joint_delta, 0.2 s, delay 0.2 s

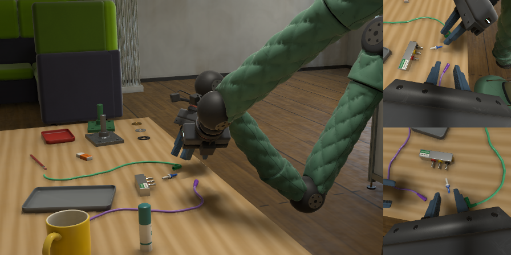R joints 24 7 10 119 13 -112 169, 759 -358 66, 52 7 -85, 13 -99 0, 32. L joints 115 2 -138 87 14 31 -102, 774 -240 96, -16 -70 -70, -96 28 -6, 32. Torso joints 647. Camera 1431 882 502, -48 -84 -25, -87 50 -2

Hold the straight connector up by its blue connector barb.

R493429545474431536415500
